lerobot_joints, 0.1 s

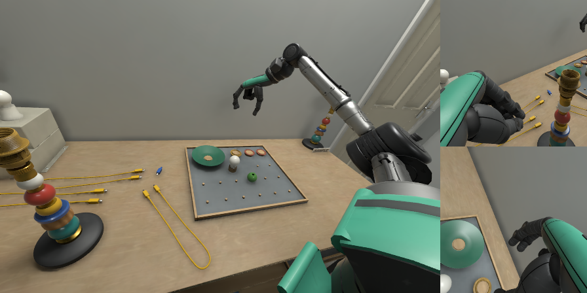R joints 104 82 -65 76 98 -80 -22, 532 -532 274, 1 0 -100, 96 28 1, 63, tips 15 8 124, 24 86 125, 6 85 125, -10 40 66, -22 39 59. L joints 75 46 -24 81 108 -88 -4, 565 209 317, -23 -57 -79, -73 63 -25, 0, tips 14 -43 124, 21 -52 126, 4 -52 125, -12 -51 122, -28 -53 109. Torso joints 164. Base. Head -41 24. Camera 173 -61 474, 58 -60 -55, -64 -76 15
{"right_j1.pos": 103.7, "right_j2.pos": 82.3, "right_j3.pos": -65.3, "right_j4.pos": 76.1, "right_j5.pos": 97.8, "right_j6.pos": -79.7, "right_j7.pos": -21.7, "right_grip.pos": 66, "right_thumb_x.pos": 15.4, "right_thumb_y.pos": 7.8, "right_thumb_z.pos": 124.2, "right_index_x.pos": 23.8, "right_index_y.pos": 85.9, "right_index_z.pos": 125.4, "right_middle_x.pos": 6.2, "right_middle_y.pos": 85.5, "right_middle_z.pos": 124.9, "right_ring_x.pos": -10.2, "right_ring_y.pos": 39.9, "right_ring_z.pos": 65.7, "right_little_x.pos": -21.6, "right_little_y.pos": 38.7, "right_little_z.pos": 59.3, "left_j1.pos": 75.1, "left_j2.pos": 46.4, "left_j3.pos": -23.8, "left_j4.pos": 80.9, "left_j5.pos": 107.8, "left_j6.pos": -87.6, "left_j7.pos": -4.0, "left_grip.pos": 0, "left_thumb_x.pos": 14.0, "left_thumb_y.pos": -42.5, "left_thumb_z.pos": 124.1, "left_index_x.pos": 21.5, "left_index_y.pos": -51.6, "left_index_z.pos": 126.0, "left_middle_x.pos": 3.7, "left_middle_y.pos": -51.7, "left_middle_z.pos": 124.9, "left_ring_x.pos": -12.4, "left_ring_y.pos": -51.0, "left_ring_z.pos": 121.8, "left_little_x.pos": -28.0, "left_little_y.pos": -53.1, "left_little_z.pos": 109.4, "t1.pos": 164.1, "forward.pos": 0.0, "left.pos": 0.0, "turn_left.pos": 0.0, "pan.pos": -40.9, "tilt.pos": 24.0}

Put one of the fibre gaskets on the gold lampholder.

{"right_j1.pos": 105.7, "right_j2.pos": 82.9, "right_j3.pos": -70.4, "right_j4.pos": 70.2, "right_j5.pos": 96.6, "right_j6.pos": -75.9, "right_j7.pos": -22.9, "right_grip.pos": 65, "right_thumb_x.pos": 15.5, "right_thumb_y.pos": 7.7, "right_thumb_z.pos": 124.2, "right_index_x.pos": 23.7, "right_index_y.pos": 85.4, "right_index_z.pos": 125.3, "right_middle_x.pos": 6.1, "right_middle_y.pos": 85.7, "right_middle_z.pos": 124.9, "right_ring_x.pos": -10.3, "right_ring_y.pos": 40.4, "right_ring_z.pos": 65.4, "right_little_x.pos": -21.3, "right_little_y.pos": 38.6, "right_little_z.pos": 59.4, "left_j1.pos": 75.2, "left_j2.pos": 46.3, "left_j3.pos": -23.8, "left_j4.pos": 80.8, "left_j5.pos": 107.8, "left_j6.pos": -87.6, "left_j7.pos": -4.0, "left_grip.pos": 0, "left_thumb_x.pos": 15.1, "left_thumb_y.pos": -46.4, "left_thumb_z.pos": 122.9, "left_index_x.pos": 20.6, "left_index_y.pos": -47.9, "left_index_z.pos": 124.9, "left_middle_x.pos": 3.7, "left_middle_y.pos": -51.9, "left_middle_z.pos": 124.8, "left_ring_x.pos": -12.4, "left_ring_y.pos": -51.9, "left_ring_z.pos": 121.8, "left_little_x.pos": -27.9, "left_little_y.pos": -53.1, "left_little_z.pos": 109.4, "t1.pos": 164.1, "forward.pos": 0.0, "left.pos": 0.0, "turn_left.pos": 0.0, "pan.pos": -40.9, "tilt.pos": 23.9}
